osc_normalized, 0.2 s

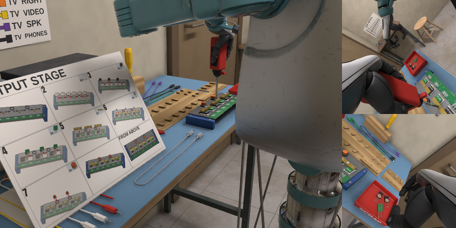R 481 -355 156, 0 0 -100, 94 35 0, 14, tips 17 27 106, 17 68 107, 6 43 74. L 452 -105 198, 21 -3 -98, -37 92 -11, 33, tips 2 -14 123, 24 -59 125, 4 -65 126. Base. Camera -370 697 453, 75 -54 -37, -59 -81 -1

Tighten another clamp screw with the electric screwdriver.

[0.000, 0.000, 0.000, 0.000, 0.000, 0.000, 0.72, 0.000, 0.000, 0.000, 0.000, 0.000, 0.000, 0.000, 0.000, 0.000, 0.000, 0.000, 0.000, 0.000, 0.000, 0.000, 0.61, 0.000, 0.000, 0.000, 0.000, 0.000, 0.000, 0.000, 0.000, 0.000, 0.000, 0.000, 0.000]
